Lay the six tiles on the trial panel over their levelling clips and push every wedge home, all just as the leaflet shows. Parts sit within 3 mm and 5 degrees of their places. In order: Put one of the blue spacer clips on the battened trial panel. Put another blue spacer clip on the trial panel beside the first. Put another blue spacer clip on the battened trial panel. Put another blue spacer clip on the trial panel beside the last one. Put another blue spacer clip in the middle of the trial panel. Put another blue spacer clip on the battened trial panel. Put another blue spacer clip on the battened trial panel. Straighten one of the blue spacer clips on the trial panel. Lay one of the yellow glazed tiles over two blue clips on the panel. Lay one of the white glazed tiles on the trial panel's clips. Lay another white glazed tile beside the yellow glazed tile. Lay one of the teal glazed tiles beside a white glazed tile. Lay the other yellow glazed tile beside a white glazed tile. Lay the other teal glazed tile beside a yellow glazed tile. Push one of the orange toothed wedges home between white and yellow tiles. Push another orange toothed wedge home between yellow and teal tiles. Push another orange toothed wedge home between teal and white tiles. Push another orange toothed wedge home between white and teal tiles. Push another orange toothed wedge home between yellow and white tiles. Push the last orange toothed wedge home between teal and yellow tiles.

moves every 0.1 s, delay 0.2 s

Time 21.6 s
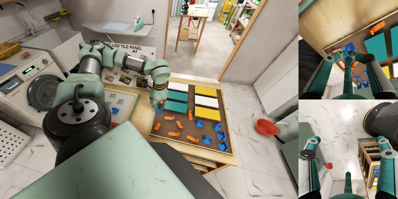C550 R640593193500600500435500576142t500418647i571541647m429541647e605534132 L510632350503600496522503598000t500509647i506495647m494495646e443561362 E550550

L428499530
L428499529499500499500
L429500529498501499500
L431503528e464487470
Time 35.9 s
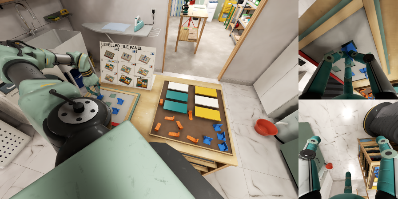C550 R640593194500600500435500576142t500418647i571541647m429541647e606534132 L414643385506600493524505597000t500509647i506495646m493495647e396548330 E550550

Lt499490495
Lt499490495
Lt499490495
Lt499490495
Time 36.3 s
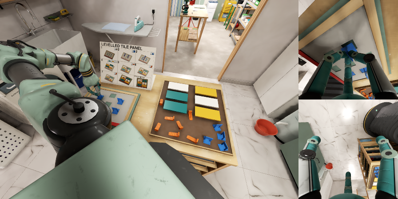C550 R640593194500600500435500576142t500418647i571541647m429541647e606534132 L414643384506599492525506597000t500509647i505495646m493495647e396548330 E550550

L500500499501501501500t499490495
L500503499502504503500t499490495
L500505499502505503500t499490495
L499505500t499490495
L498502501500501501500t499490495
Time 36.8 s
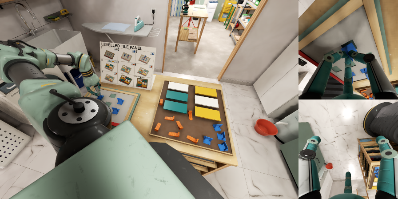C550 R640593193500600500435500576142t500418647i571541647m429541647e606534132 L414644384505600493526506596000t500509647i506495646m493495647e397548330 E550550

L497500503t499490495
L497500503501500501500t499490495
L499500500505500503500t499490494
L501501497507500504500t499490494
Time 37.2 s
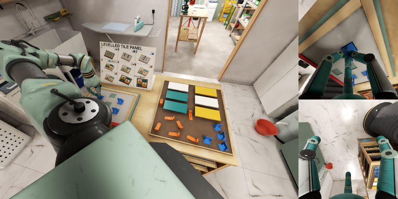C550 R640594194500600500435500576142t500418647i571541647m429541647e606534132 L414645385503600493529506596000t500509647i506495646m493495647e397548332 E550550

L501501495509500505500t499490495i490509493m507505496
L502501495507500504500t499495498i495504497m503503498
L502500496t500500501i499500500m501500500
Lt500501500i501499500m499499500
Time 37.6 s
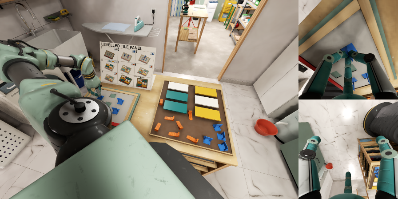C550 R640594193500600500435500576142t500418647i571541647m429541647e606534132 L414646385499600499529501596000t500509646i505495646m493495647e396547330 E550550

Lt500502500i502499500m497498500
Lt500503499i503498499m496498499
Lt500507499i507497500m493497500
L500499499i508497500
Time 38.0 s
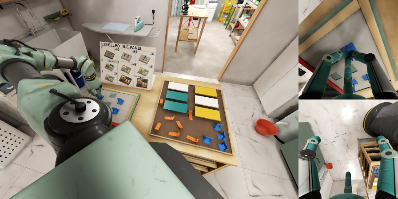C550 R640594194500600500435500576142t500418647i571541647m429541647e606534132 L414646384496600504529497596004t500511647i507494647m492494647e395547329 E550550

Lt500504500
Li503500500m498499500
L500496499
L500492499
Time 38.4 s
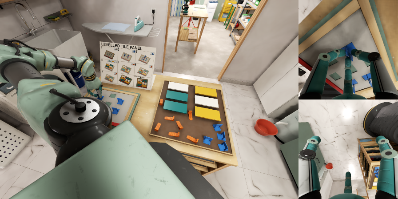C550 R640593193500600500435500576142t500418647i571541647m429541647e606534132 L414646384496600504529498596018t500518646i514491646m486492647e395547329 E550550

L502486498
L507481495
L517481491
L529486485e498499497
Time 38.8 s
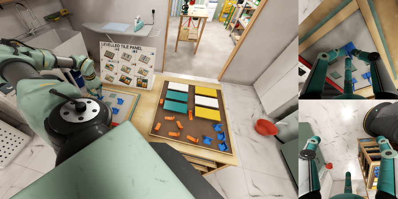C550 R640593193500600500435500576142t500418647i571541647m429541647e606534132 L415644384496600504529498596019t500518647i515491646m485491647e395546328 E550550

L543492479
L555496474500501499500
L563498470499501499500
L567499468
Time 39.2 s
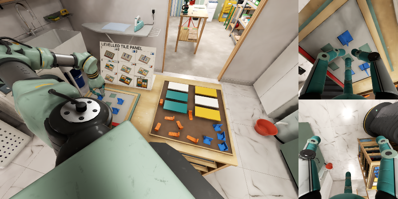C550 R640593194500600500435500576142t500418647i571541647m429541647e606534132 L424639380496600504529497596019t500518647i515491646m485491647e394545326 E550550

L568499468
L567499468
L567499468499500499500
L567499468
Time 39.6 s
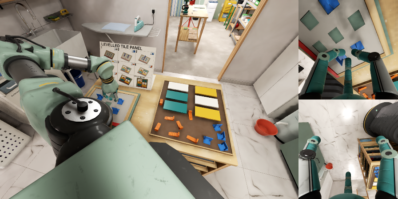C550 R640593194500600500435500576142t500418647i571541647m429541647e606534132 L448639369497600503530498595019t500518647i515491646m485491647e399546333 E550550

L567499468499501499500
L567499468
L567499468e557524538
L568499468e565521537
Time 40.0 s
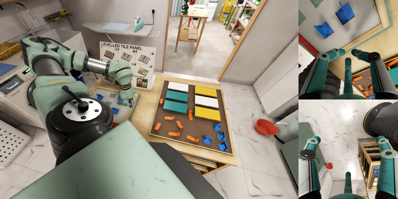C550 R640593193500600500435500576142t500418647i571541647m429541647e606534132 L470639359497600503530498595019t500518647i515491646m485491647e411552346 E550550

L567499468499501499500
L567499468
L567499468
L567499468
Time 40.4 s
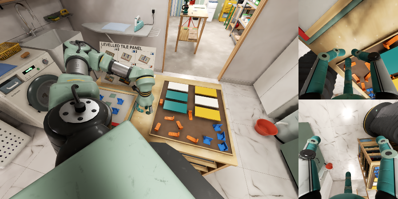C550 R640594193500600500435500576142t500418647i571541647m429541647e606534132 L498639346498600502531499595019t500518647i515491646m485491647e433561359 E550550

L567499468
L567499468500501499500e581513502
L566499468e580511495
L566499468e577507490
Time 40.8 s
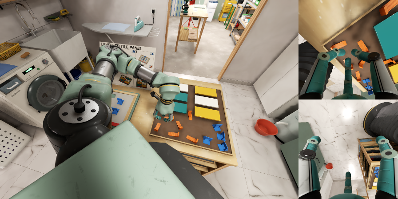C550 R640594193500600500435500576142t500418647i571541647m429541647e605534132 L523639335498600502531499595019t500518647i515491646m485491647e462568365 E550550

L566499468499500499500
L567499468
L565499470
L561498471
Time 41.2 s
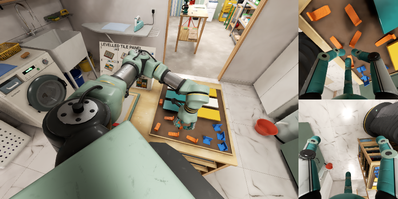C550 R640594193500600500435500576142t500418647i571541647m429541647e605534132 L547639323498600501532499595019t500518647i515491646m485491647e491571362 E550550

L552499475500501498500
L541501480
L526504487
L513506493
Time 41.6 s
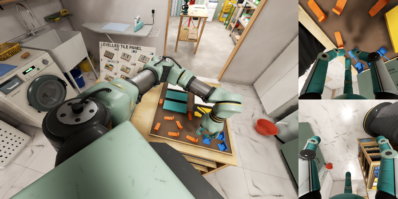C550 R639594193500600500435500576142t500418647i571541647m429541647e605534132 L570639313499600501532500595019t500518647i515491646m485491647e513573352 E550550

L504506498
hold
hold
hold
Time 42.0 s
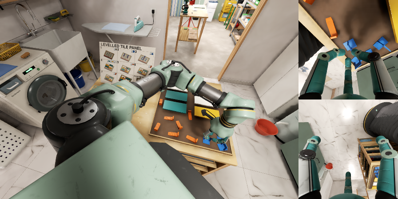C550 R639594194500600500435500576142t500418647i571541647m429541647e605534132 L578641309500600501533500594019t500518647i515491646m485491647e520574348 E550550

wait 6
L498499501
hold
hold
L498498500
hold
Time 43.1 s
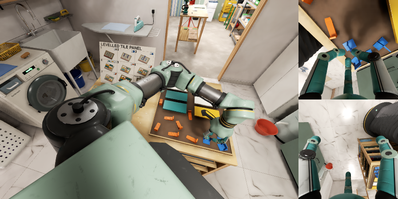C550 R639594193500600500435500576142t500418647i571541647m429541647e605534132 L578642310500600501533499594019t500518647i515491646m485491647e519575348 E550550

hold
L499507501499501500500
L499516502499502500500t500496500i497502500m504502500
L499520502t500495500i496502500m504503500
L499515501t500495500m504503500
L499508501t500495500i496502500m505503500
